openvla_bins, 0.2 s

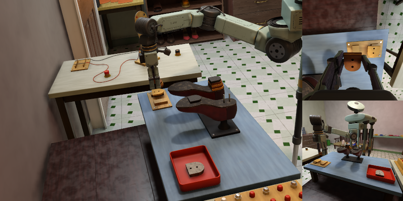R 14 -80 1451, 14 87 48, -8 -47 88, 50. Base. Camera 757, -13 -87 -48

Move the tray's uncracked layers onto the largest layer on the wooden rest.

128 141 150 128 128 128 86 128 128 128
